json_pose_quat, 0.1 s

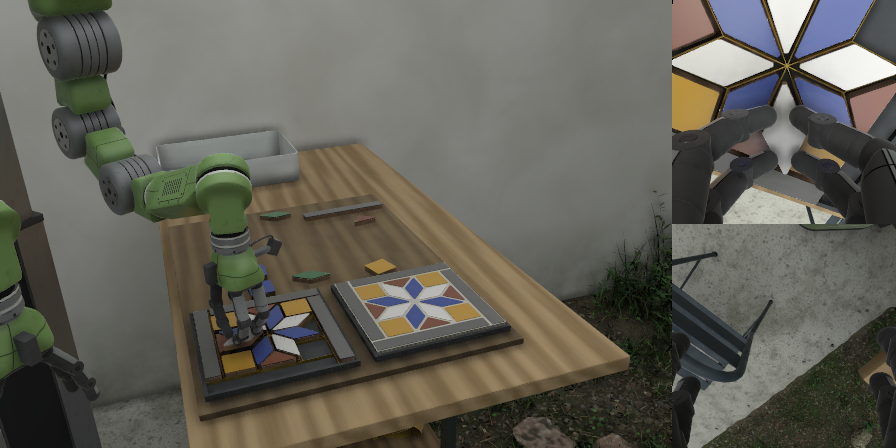R 446 -268 137, 0 0 -100, 0 100 0, 126, tips 18 -74 147, 18 74 147, -18 74 147, -18 -74 147. L 473 86 61, 0 0 -100, 94 -34 0, 8, tips 19 11 146, 18 -13 147, -18 -12 146, -18 14 146. Base. Camera 1056 -575 630, -47 78 -41, 87 49 -5
{"right": {"position": [0.446, -0.268, 0.137], "rotation": [0.001, 0.000, -1.000, 0.000], "gripper": 0.126, "thumb": [0.018, -0.074, 0.147], "index": [0.018, 0.074, 0.147], "middle": [-0.018, 0.074, 0.147], "ring": [-0.018, -0.074, 0.147]}, "left": {"position": [0.473, 0.086, 0.061], "rotation": [0.001, 0.818, 0.576, -0.001], "gripper": 0.008, "thumb": [0.019, 0.011, 0.146], "index": [0.018, -0.013, 0.147], "middle": [-0.018, -0.012, 0.146], "ring": [-0.018, 0.014, 0.146]}, "base": [0.000, 0.000, 0.000]}

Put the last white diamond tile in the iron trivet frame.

{"left": {"position": [0.473, 0.087, 0.051], "rotation": [0.001, 0.824, 0.567, 0.000], "gripper": 0.000, "thumb": [0.018, 0.003, 0.143], "index": [0.018, -0.002, 0.142], "middle": [-0.018, -0.002, 0.141], "ring": [-0.018, 0.003, 0.142]}}
